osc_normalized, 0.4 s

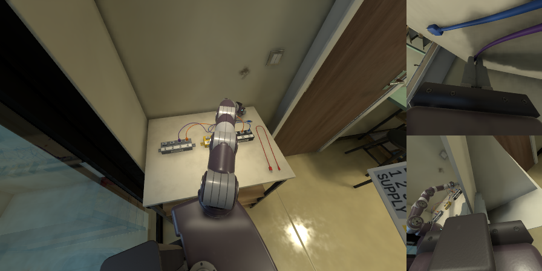R 468 -265 334, 43 88 -22, 72 -48 -49, 7. L 512 701 22, 77 11 -62, -36 89 -29, 5. Base. Head 70 52. Camera -32 71 741, 21 58 -79, 94 -34 0

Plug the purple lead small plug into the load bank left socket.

[0.003, 0.005, 0.000, 0.000, 0.000, 0.000, 1.00, -0.060, -0.028, 0.255, -0.128, 0.000, 0.132, 1.00, 0.000, 0.000, 0.000, 0.000, 0.000]
